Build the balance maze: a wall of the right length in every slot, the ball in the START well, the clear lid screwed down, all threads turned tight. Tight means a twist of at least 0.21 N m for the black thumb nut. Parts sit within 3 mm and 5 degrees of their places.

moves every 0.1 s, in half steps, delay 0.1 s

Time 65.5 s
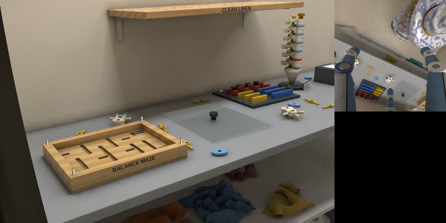C519 R678535508500600500414500449142t500418647i571541647m429541647e694481429

hold
R500504504500508500500t500506500i495497500m505497500
R501510510500520500500t500512500i490494500m510494500
R502518516500532500500i490494500m510494500
R502524520500542500500t500509499i491495499m509495499
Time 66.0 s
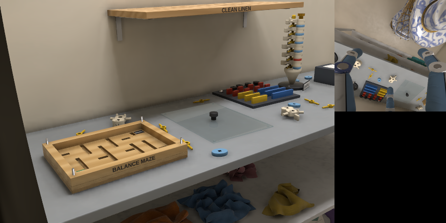C519 R678537510500600500408500461127t500428647i562536647m438536647e691480430

R503528526500552500500t500506500i491495500m509495500
R503532530500560500500t500506500i490495500m510495500
R504534532502564500500t500506500i490494500m510494500
R504534532502566500500t500507500i490494500m510494500
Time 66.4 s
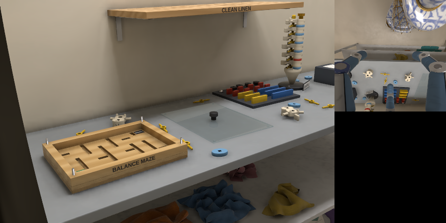C519 R679545517500600500401500511102t500437647i550529647m450529647e683479435

R504536532500566500500t500507500i490494500m510494500
R504536534500566500500t500508500i490494500m510494500
R504536534502566500500t500508500i490494500m510494500
R504534532502566500500t500509500i490494500m510494500
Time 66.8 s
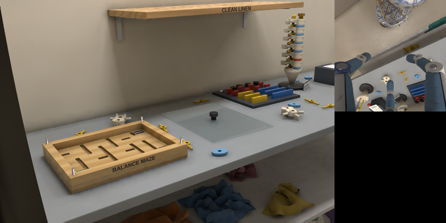C519 R679552524500600499415501553081t500445647i540523647m460523647e674479443

R504534532502566500500t500509500i489494500m511494500
R504536532502566500500t500509500i489494500m511494500
R504536532502566500500t500512500i489494500m511494500
R504534532500564502500t500512500i489494500m511494500
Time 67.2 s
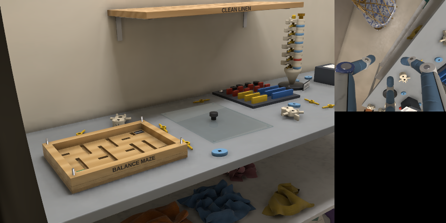C519 R680560531501600500452500588055t500457647i528516647m472516647e666481452

R503532528500558502500t500512500i490494500m510494500e462514538
R503528524502552500500t500512500i495497500m505497500
R502522522502544500500t500512500i496498500m504498500
R504518518500536500500t500507500i498499499m502499499
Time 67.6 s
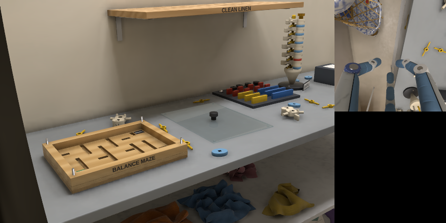C519 R681566536500600500491500600032t500472647i519511647m481511647e659484461

R501512512500524500500t500507497i489493495m511493495
R500506504t500503500i499499500m501499500
Rt500504498i496497498m504497498
R500500500t500511496i489494494m511494494
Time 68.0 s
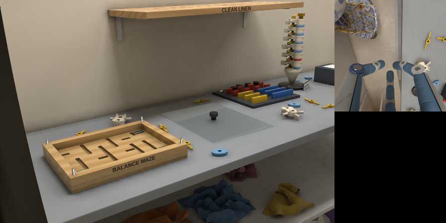C519 R681568538500600500502500600020t500478646i514508645m486508645e658485463

Rt500501501i503502501m497502501
R500504500
R500516500e500518498
R500534500t500498501i505503502e500536498
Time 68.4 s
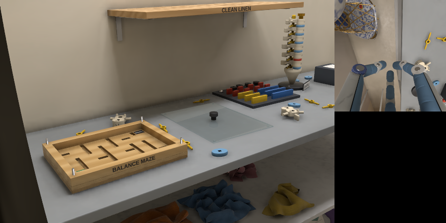C519 R681571538500600500501500600023t500480647i516509646m484509646e658486463

R500546500m498501501e500544500
R500552500e498542502
R500546500e498540500
R500538500e500540500
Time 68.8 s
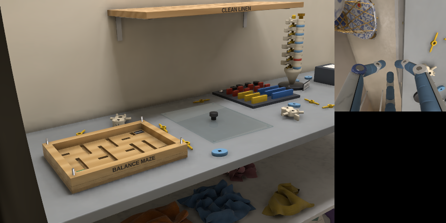C519 R681581538500600500501500600025t500479647i518510646m482510647e657496463

R500538500e500540498
R500534500e502540498
R500522500e502534496
Re502518496
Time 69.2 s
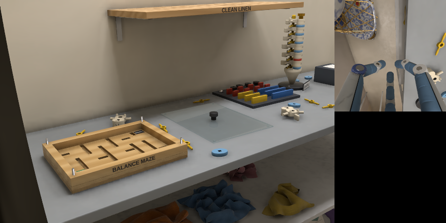C519 R681588538500600500501500600025t500479647i518510646m482510647e658504463

hold
hold
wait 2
B501500500
B505500500
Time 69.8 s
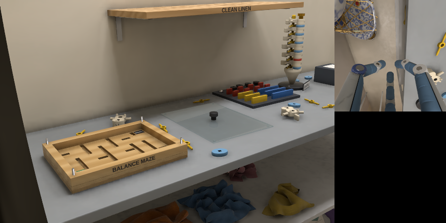C519 R681588538500600500501500600025t500479647i518510646m482510647e658505463

B512501501
B519502502
B525502502
B531502502
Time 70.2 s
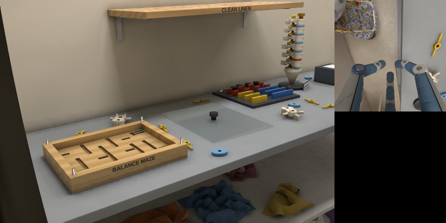C519 R676588544500600500501500600025t500479647i518510646m482510647e653505469

B536503503
B540504503
B543504503
B545503504
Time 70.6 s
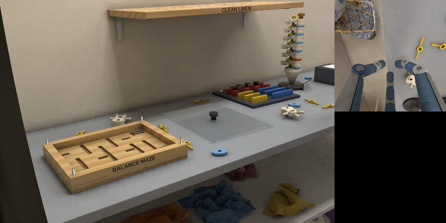C519 R666588556500600500500500600025t500479647i518510646m482510647e642505483

B546503504
B545504503
B543504503
B540503504
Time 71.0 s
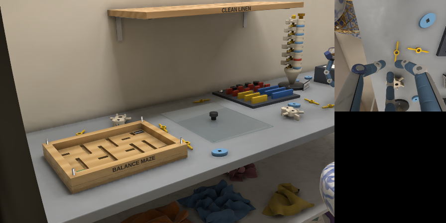C519 R653588572500600500499500600025t500479647i518510646m482510647e630505498

B537503503
B532502502
B526502502
B520502502
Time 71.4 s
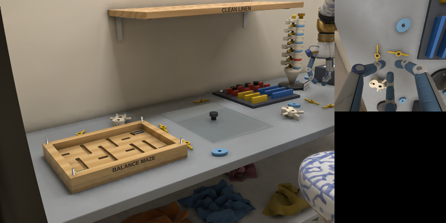C519 R643588585500600500498500600025t500479647i518510646m482510647e621505509

B514501501
hold
hold
hold
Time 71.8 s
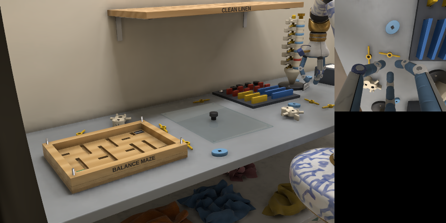C519 R640588588500600500498500600025t500479647i518510646m482510647e619505512

hold
hold
hold
R486502518506504503500
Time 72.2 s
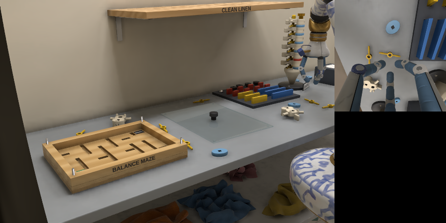C519 R640588588500600500498500600025t500479647i518510646m482510647e619505512

R472506539515506508500
R458510557522508514500
R450512570526512519500
R439514585531512523500
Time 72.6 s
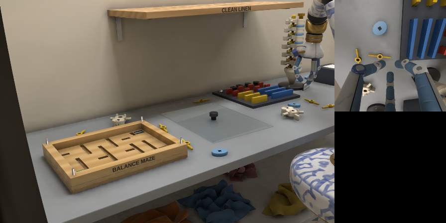C519 R633590598493599512504488599025t500479647i518510647m482510647e617506515

R434518596533510522500
R436518596531506521500
R442516591526500515500
R453516582517494508500e479534549
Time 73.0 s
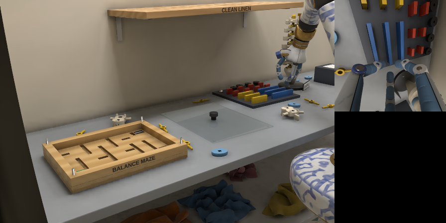C519 R619593619480592532513470594025t500479647i518510647m482510647e615511524

R462514573510490501500
R470512560506488497500
R481508544504490498500
R491504525
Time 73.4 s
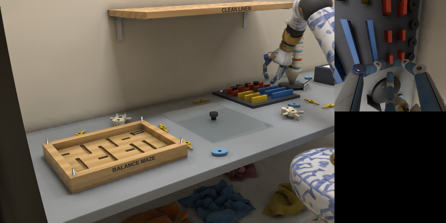C519 R611596634477591536506465593025t500479647i518510647m482510647e611519534

R497502508502496500500
hold
R500498500
hold
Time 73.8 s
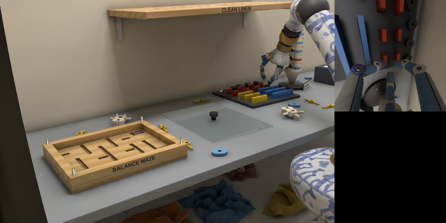C519 R610597636477590536503464593025t500479647i518510647m482510647e611520535

hold
hold
R500498502
hold
hold
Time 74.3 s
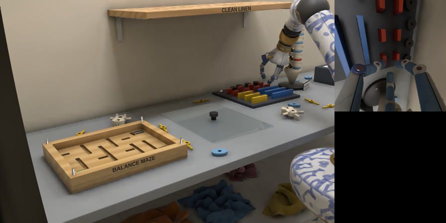C519 R610597636477590536503464593025t500479647i518510647m482510647e611520535

hold
R498504498489502493500
R498510498479502488500
R496516500476500485500
R498516500476500485500
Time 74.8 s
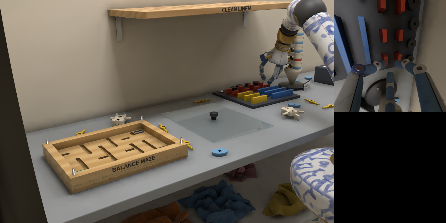C519 R610598635482595527502473596025t500479647i518510647m482510647e608526540

R498514500476500485500
R498514502476500485500t500503500i498499500m503499500
R496516502476500485500t500505500i496498500m505498500
R498516502476500487500t500505500m505497500
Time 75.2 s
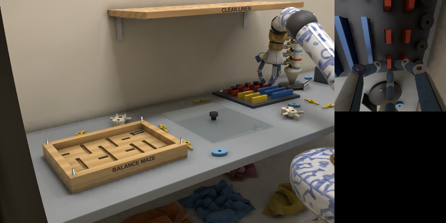C519 R610601635494599509500491600023t500481647i517510647m483510647e608537550

R500510500485500492500t500505500i496497500m505497500
R500504500t500505500i496497500m505497500
Rt500505500i496497500m505497500
Rt500505500i495497500m505497500
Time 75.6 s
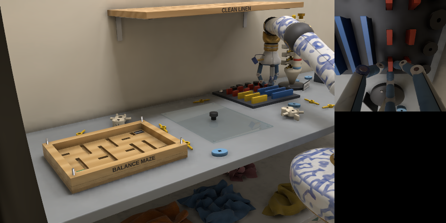C519 R610603635500600500500500600011t500487647i513507647m489507647e609542553

Rt500502499i497498499m503498499
Rt500506496i492496495m508495495
Rt500510494i487493491m513493491
Rt500511494i486492491m514492491
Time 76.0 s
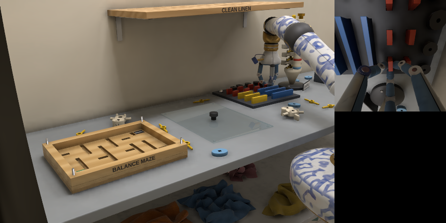C519 R610603635500600500500500600007t500488646i511507647m492505647e609542553

R500496500m511494493
R500480500i488491492
R500464500500500498500
R498472498503500492500
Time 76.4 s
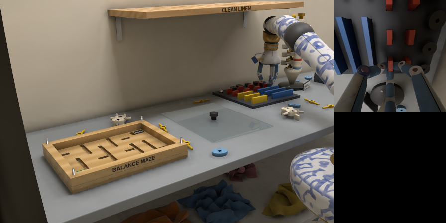C519 R610600635500600500500500600006t500489646i510507646m492504646e610542554

R494490497508500485500
R489498495513500476500
R489498495517500470500
R487498493518500464500
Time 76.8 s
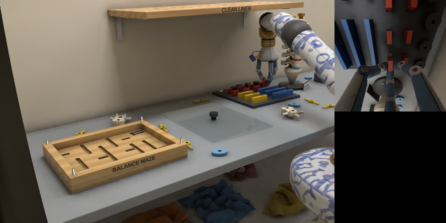C519 R609598635513599507500493600006t500489646i510507646m492504646e601539547

R487496491522502459500i489490493e422504450
R485492492522500459500
R487486491520500462500
R489480493520502466500
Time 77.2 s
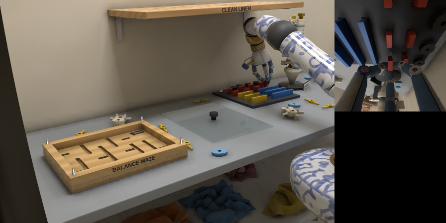C519 R606596633540589522495478598006t500489646i511506646m493504646e586540537

R489476489523502471500
R491482473531506488500
R493490455539510510500
R493496440536508532500
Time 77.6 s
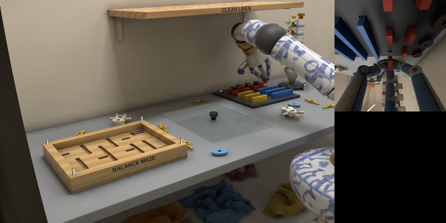C519 R605592630552577537495459591006t500489646i511506646m493504646e576537522

R490498433527504545500i489489492m510494494
R488494425514496549500e550406410
R476490416503488546500
R461488404492476533500
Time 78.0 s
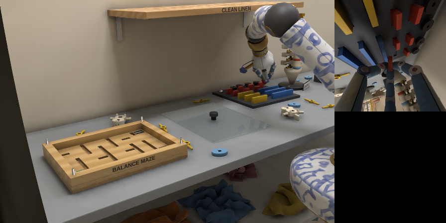C519 R601591615525582551512445583005t500488646i511506646m493504646e586516501

R448486393482462520500
R435488391474450503500
R430490395473442491500
R426492400474436483500
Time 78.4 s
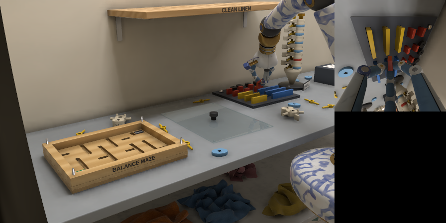C519 R588589591501590543490458590005t500488646i511506646m493504645e606504489

R427494404476432481500t501511495m509495495
R425494408478432480500e521494492
R425494410480432480500
R425496410484430480500
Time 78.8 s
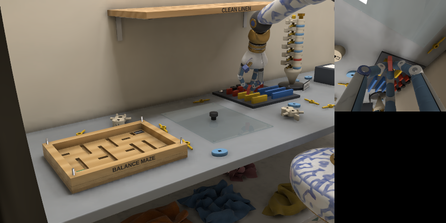C519 R572588570497596527442476578006t500488646i511506646m493504646e612502486

R426498412486428481500
R424498412486428483500
R422498414488430485500t501511494i488489492m508494495
R424498412490428487500
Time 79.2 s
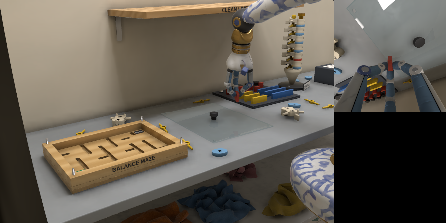C519 R555588550499599516408493538006t500488646i511506646m493504646e610502484

R424498412492428487500e468512480
R424500412497428488500e463514476
R421502410497428488500
R423500410499428488500
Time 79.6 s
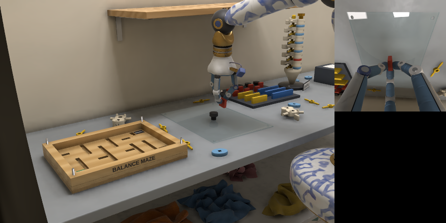C519 R538588530501599512401503484006t500488646i511506646m493504646e602505480

R424500412501428490500t501511494m507495495
R424500412503428490500
R424502412505430487500e450532469
R423504410506430485500e444540466
